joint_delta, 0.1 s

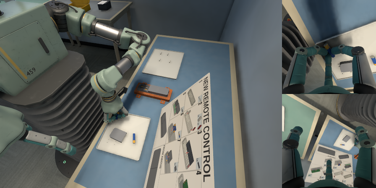R joints 101 54 -70 123 -123 141 109, 374 -255 293, 0 0 -100, 0 100 0, 142, tips 0 -82 147, 71 41 147, -71 41 147. L joints 69 20 -92 120 -148 112 78, 357 34 7, 0 0 -100, 96 27 0, 10, tips 0 15 132, 10 -7 131, -9 -7 131. Torso joints 328. Base. Camera 647 -253 598, -30 59 -75, 92 39 -6

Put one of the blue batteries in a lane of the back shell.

L510500506507509509501490t500496498i499503499m501503498 B500500500
